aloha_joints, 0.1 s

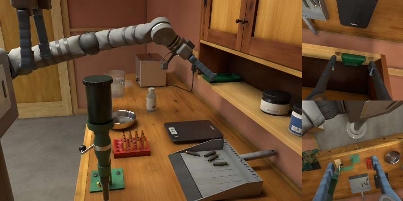R joints 134 44 -77 113 -99 148 -152, 290 -178 381, 0 0 -100, 7 100 0, 124. L joints 103 12 -90 52 -135 73 -156, 851 89 259, 76 -3 -65, 4 100 0, 108. Camera 458 -830 497, 17 92 -35, 98 -18 1
[1.799, 0.208, -1.565, 0.910, -2.352, 1.282, -2.727, 0.87, 2.344, 0.764, -1.342, 1.972, -1.732, 2.575, -2.647, 1.00]

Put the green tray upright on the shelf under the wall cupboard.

[1.859, 0.349, -1.586, 1.247, -2.416, 1.412, -2.591, 0.87, 2.345, 0.763, -1.343, 1.972, -1.733, 2.575, -2.647, 1.00]
